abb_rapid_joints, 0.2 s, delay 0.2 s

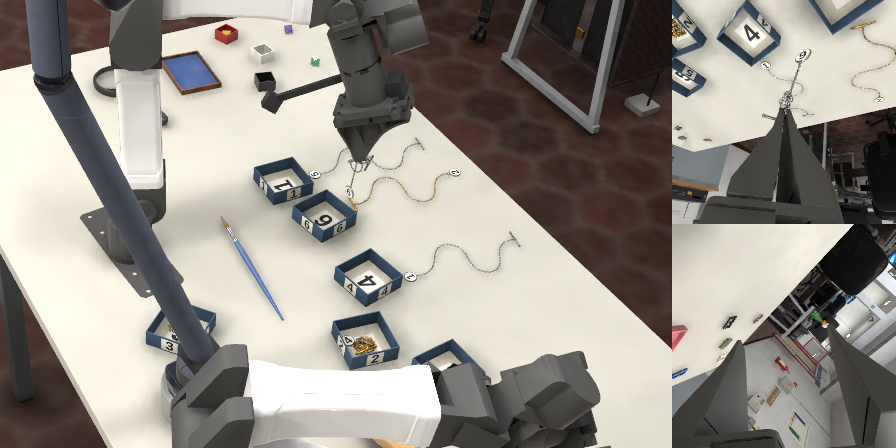R joints -28 -59 155 29 60 21, 279 -305 120, 86 11 -50, 22 80 55, 75. L joints 29 -1 92 67 83 -17, 331 142 183, 27 -28 -92, 73 68 1, 3. Camera -463 -737 1088, 50 56 -66, 80 -59 10
T_ROB_R: MoveAbsJ [-27.9,-59.0,154.7,29.1,60.1,20.6], vmax, fine, tool0;
T_ROB_R: g_MoveTo 75.0;
T_ROB_L: MoveAbsJ [28.9,-1.2,92.1,67.0,83.3,-17.1], vmax, fine, tool0;
T_ROB_L: g_MoveTo 2.8;

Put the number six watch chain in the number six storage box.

T_ROB_L: MoveAbsJ [18.3,-4.0,96.2,65.9,82.9,-19.5], vmax, fine, tool0;
T_ROB_L: g_MoveTo 0.0;
